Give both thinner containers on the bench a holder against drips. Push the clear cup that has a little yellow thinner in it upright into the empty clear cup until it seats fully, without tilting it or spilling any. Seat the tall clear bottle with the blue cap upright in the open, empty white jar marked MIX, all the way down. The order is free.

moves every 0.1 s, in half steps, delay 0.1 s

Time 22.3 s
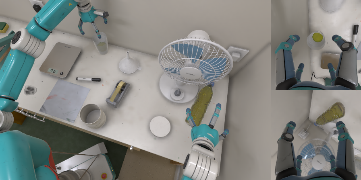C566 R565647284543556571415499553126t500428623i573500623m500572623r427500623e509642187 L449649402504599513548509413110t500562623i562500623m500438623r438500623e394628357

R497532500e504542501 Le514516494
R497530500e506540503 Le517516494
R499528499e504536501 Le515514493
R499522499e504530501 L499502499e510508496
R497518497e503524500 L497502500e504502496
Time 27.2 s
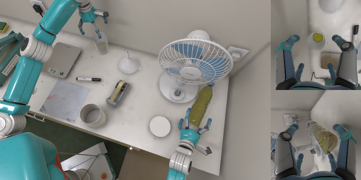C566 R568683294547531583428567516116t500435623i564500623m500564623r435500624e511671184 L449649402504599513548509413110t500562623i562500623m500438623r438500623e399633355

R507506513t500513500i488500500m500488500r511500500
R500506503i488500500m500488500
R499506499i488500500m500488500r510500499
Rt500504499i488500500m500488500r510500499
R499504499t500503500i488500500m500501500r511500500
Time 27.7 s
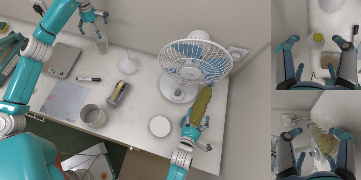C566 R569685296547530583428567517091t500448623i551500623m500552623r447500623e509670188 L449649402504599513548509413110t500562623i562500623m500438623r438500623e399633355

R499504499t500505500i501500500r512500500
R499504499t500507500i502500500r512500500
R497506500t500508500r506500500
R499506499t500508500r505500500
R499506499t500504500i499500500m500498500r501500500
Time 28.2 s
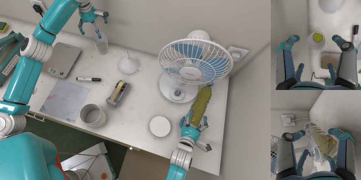C566 R569686296547530583428567517084t500457623i550500623m500554623r462500623e509671188 L449649402504599513548509413110t500562623i562500623m500438623r438500623e399633355

R499506499t500506499i487500499m500487500r512500498
R497506500t500503500i497500500m500497500r503500500
R497504500t500505500i491500500m500491500
R499504499t500506499i490500499m500490499r509500498
R499506499t500515496i475500495m500475496r523500492
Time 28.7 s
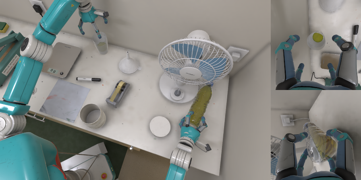C566 R569687296547530583428567517071t500464623i544500623m500548623r466500623e509671189 L449649402504599513548509413110t500562623i562500623m500438623r438500623e399633355

R499506499t500522492i463500488m500463490r535500484
Rt500520492i462500487m500462489r535500483
hold
Rt500516493i466500488m500465490r531500485
Rt500514495i468500490m500468492r528500487
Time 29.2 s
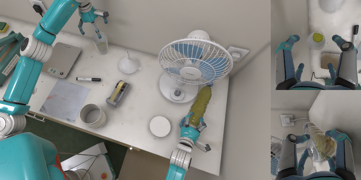C566 R569688296547530583428567517062t500470621i542500623m500545623r469500622e509672188 L449649402504599513548509413110t500562623i562500623m500438623r438500623e399633355

Rt500513495i470500490m500470492r527500488
Rt500512496i471500491m500471493r526500489
R497502497t500514495i467501489m500466491r529500487
R491494486503500497500t500516493i464501487m500464489r532501484
R484486471508500494500t500517493i464501487m500463489r532501484
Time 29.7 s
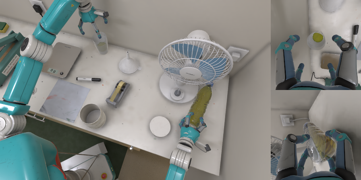C566 R569688296548530583428567517062t500470622i542500623m500545623r469500622e509672188 L449649403504599513548509413110t500562623i562500623m500438623r438500623e399633355

R481480459511500494500i464501487r532501484
R477474455513500493500i463501487r532501484
R468474447513498493500i463501487r532501484
R462478436510498493500i463501487m501463489r532501484
R459480427510498493500i463501487m501463489r532501484
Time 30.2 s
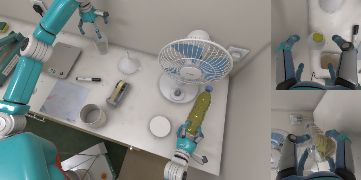C566 R562683284548521585431569522061t500471621i542500623m500545623r470500622e511681173 L449649403504599513548509413110t500562623i562500623m500438623r438500623e399633355

R456480424511498494500i463501486r532501484e487546421
R451482427511498494500i463501486m501463488r532501484e480546425
R445484433511498494500i463501486m501463488r531501484
R431486453510498496500i463501486m501463488r531501484
R419490477507498496500i463502486m501463489r532501484
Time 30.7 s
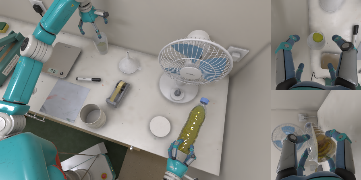C566 R549678264548512587434570527061t500471621i542500623m500545623r470500622e507691152 L449649402504599513548509413110t500562623i562500623m500438623r438500623e399633355

R412492507503496497500i463502486m501463489r532502484
R411496525i463502487m501463489r532502484
R414500534500496500500i463502487m501463489r532502484
R416502535500496500500i463502487m501463489r532502484
R416500538500496500500i463502487m502463489r532502484e482532553
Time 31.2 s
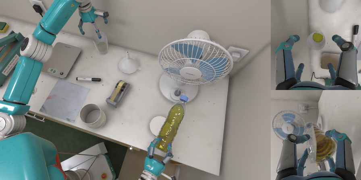C566 R526678268546511588434571525061t500471621i542500623m500545623r470500622e503700154 L449649402504599513548509413110t500562623i562500623m500438623r438500623e399633355

R416500538500496500500i463502487m502463489r532502484
R417500537501496499500i463502487m502463489r532502484
R421500532501496499500i463502487m502463489r532502484
R433508527499498501500i463502487m502463489r532502484
R448514522497498503500i463502487m502463489r532502484
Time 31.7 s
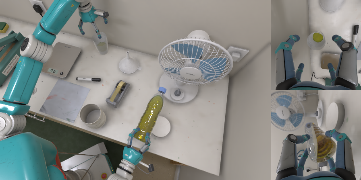C566 R505678278543512590433570523061t500471621i542500623m500545623r470500622e498707168 L449649402504599513548509413110t500562623i562500623m500438623r438500623e399633355

R461522515493498504500i463503487m502463489r532502484
R468526510490500504500i463503487m502463489r532502484
R472526509490500504500i463503487m502463489r532503484
R479522507492500503500i463503487m502463489r532503484
R489514503496500501500i463503487m502463489r532503484
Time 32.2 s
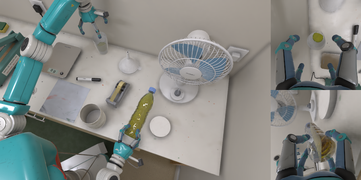C566 R496684282542522588429569516061t500471621i542500623m500545623r470500622e495709175 L449649402504599513548509413110t500562623i562500623m500438623r438500623e399633355

Ri463503487m502463489r532503484
Ri463503487m502463489r532503484
Rt500516494i463503487m503463489r532503484
Ri463503487m503463489r532503484
R499502499500500500500i463503487m503463489r531503484
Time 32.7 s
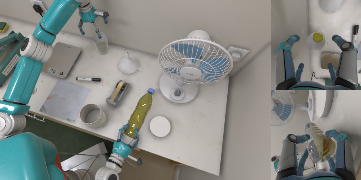C566 R495686283542524588429569515061t500471621i542500623m500545623r470500622e495709176 L449649402504599513548509413110t500562623i562500623m500438623r438500623e399633355

R499506499496500501500i463503486m503463489r531503484
R499506499496500501500i463503486m503463489r531503484
R499506499496500501500i463503486m503463489r531503484
R497508497496500501500i463503486m503463488r531503484
R499508499496500501500t500512495i471502491m502471493r525502489
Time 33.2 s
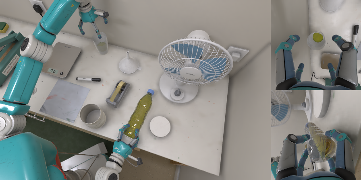C566 R495687283541529587428568512061t500471622i542500623m500545623r470500622e495708177 L449649402504599513548509413110t500562623i562500623m500438623r438500623e399633355

R497508500496500501500t500504499i490501499m501490499r509501498
Rt500499500i501500500m500501500r499500500
Rt500498500i502500500m500502500r498500500
Rt500497500i502500500m500503500r498500500
Rt500497500i503500500m500503500r497500500
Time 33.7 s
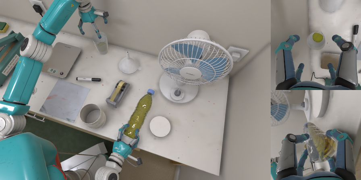C566 R495687282541530586427568511067t500468622i545500623m500548623r466500623e496707177 L449649402504599513548509413110t500562623i562500623m500438623r438500623e399633355

Rt500483501i512500500m500511500r483500500
Rt500471500i519500500m500518500r472500499
Rt500474500i517500500m500523499r472500499
Rt500487500i511500499m500525497r485500499
Ri509500498m500525495r497500500
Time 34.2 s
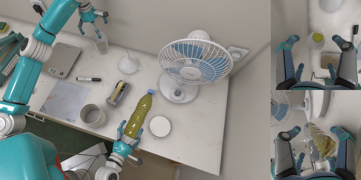C566 R495687282541530586427568511103t500440623i558500624m500556625r439500623e496707178 L449649402505599513548509413110t500562623i562500623m500438623r438500623e399633355

Ri509500498m500526493
Ri509500498m500527490
Rm500529488
Ri508500498m500531487
Ri508500498m500532486
R497516500i508500498m500533484 L501502496500498500500t500504500i504500500m500496500r496500500
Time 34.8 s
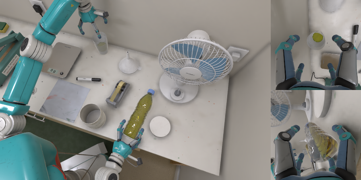C566 R495686282541529586427568512107t500439623i562500623m500560627r439500623e496707178 L449649402505599513548509413110t500562623i562500623m500438623r438500623e399633355

Rm500534482 L512502481497490500500t500510500i511500500m500489500r489500500e500492497
R497516500m500534481 L525502460493482502500t500510500e504484493
R497516500m500534481 L539500440490474502500e514480488
R497516500i504500499m500533481 L547502429487466502500e518480484
R496516499m500532482 L550502423486464500500e524480484
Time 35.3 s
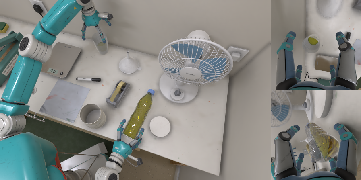C566 R495685283541529587427567512113t500439623i566500623m500566624r439500623e496706178 L454649394502600509558506419126t500572623i572500623m500428623r428500623e400630354

R496516499i501500499m500532482 L550502420486464500500e527484484
R496516499m500531482 L550502423487464502500e529488481
R496514499i498500500m500531482 L550502423487464502500e535488481
Ri494500501 L548504424484464502500e532488478
R494514500i493500501 L548506424486464500500e527484478
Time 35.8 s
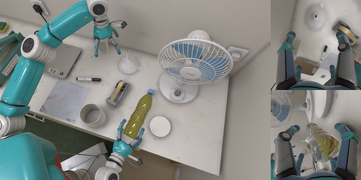C566 R495685283541529586427567512118t500439623i568500622m500570623r439500623e496706178 L468649373499600497582499443126t500573623i573500623m500427623r427500623e408626349

R494514500 L550512423486464500500e524492481
R493512496 L548518421486464500500
R487510479m500526484 L547524423486464500500
R482506461m500524485e497512477 L548528424486464500500
R491500449m500521487 L548534421486464503500
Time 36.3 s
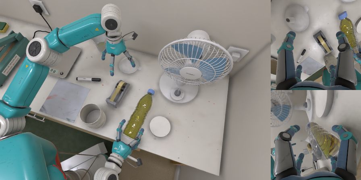C566 R494684281541529587426567512124t500439623i561500623m500577621r439500623e496706178 L482653352502599484596494474126t500573623i573500623m500427623r427500623e415625344

R509496445m500516489 L548540421486464503500
R547490448m500509493 L550546423486464500500
R578484453m500502498 L550550423486464500500
R593478456m500488506 L547552423486464500500
R591478458m500478511 L544552426487466502500
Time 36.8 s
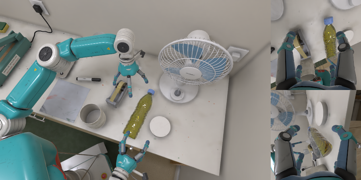C566 R502680268541531586427567511126t500439623i561500623m500592611r439500623e501704165 L496663330507596472600495509126t500573623i573500623m500427623r427500623e422631341

R573480465m500476510 L534542439489472500500
R552486475m500481506e508484466 L526532456493480499500
R525492488m500487502 L512518479496490499500
R507500496m500492501
L499500499500498500500
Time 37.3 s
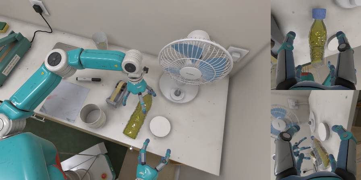C566 R520676260541531586427567510112t500439623i561500623m500565623r439500623e505697153 L505673316513593467595497531126t500573623i573500623m500427623r427500623e427636339

hold
hold
L497502500
hold
hold
R497502500
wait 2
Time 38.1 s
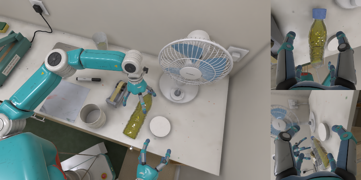C566 R520676260541531586427568511108t500439623i561500623m500561623r439500623e505697153 L505673316514593467595497531126t500573623i573500623m500427623r427500623e427636339

R499502499
hold
L503510497500502500500t500495500i495500500m500506500r505500500
L511528491500506500500
L514542486500506500500t500495500i495500500m500505500
L512548481500504497500t500499500i499500500
L508550483500504497500t500493502i488500503m500512503r511500503
